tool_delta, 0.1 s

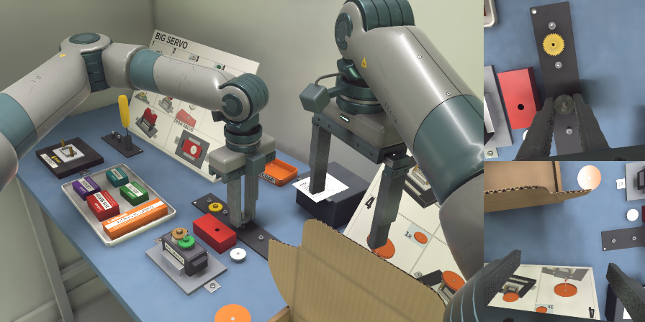R 150 383 493, 0 100 0, -45 0 90, 128. L 2 548 686, 0 100 0, 75 0 67, 28. Base. Camera 583, 0 52 85, 100 0 0

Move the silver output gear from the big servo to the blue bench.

R500500500 L500500503500500500472 B500500500
